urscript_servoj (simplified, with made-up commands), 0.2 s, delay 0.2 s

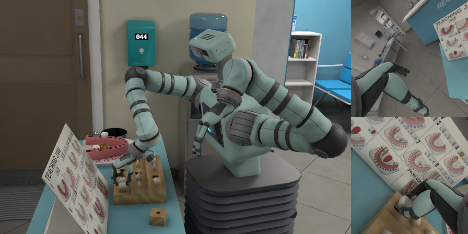R joints 120 22 -105 101 -138 86 -84, 484 62 73, 0 0 -100, 99 -16 0, 14, tips 13 20 104, 13 56 105, 6 37 55. L joints 122 132 -67 127 140 -123 93, 318 449 360, 0 -1 -100, -86 -50 0, 81, tips 13 10 103, 18 -89 104, 3 -90 105. Torso joints 183. Base. Camera 669 1290 736, -28 -91 -32, -96 28 3
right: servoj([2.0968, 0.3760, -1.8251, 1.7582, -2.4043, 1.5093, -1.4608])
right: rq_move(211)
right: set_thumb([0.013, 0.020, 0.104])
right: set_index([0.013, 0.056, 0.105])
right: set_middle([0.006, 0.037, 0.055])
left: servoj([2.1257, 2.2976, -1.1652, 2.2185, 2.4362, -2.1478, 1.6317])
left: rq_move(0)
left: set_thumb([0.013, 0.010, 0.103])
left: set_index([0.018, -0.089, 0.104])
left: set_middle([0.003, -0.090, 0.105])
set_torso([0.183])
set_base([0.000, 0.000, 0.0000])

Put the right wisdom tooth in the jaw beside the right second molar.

right: servoj([2.2442, 0.4120, -1.7625, 1.7094, -2.2087, 1.8084, -1.4100])
right: rq_move(255)
right: set_thumb([0.014, 0.034, 0.101])
right: set_index([0.015, 0.043, 0.101])
right: set_middle([0.006, 0.038, 0.052])
left: servoj([2.1262, 2.2974, -1.1712, 2.2199, 2.4306, -2.1430, 1.6296])
set_base([0.000, 0.000, 0.0002])
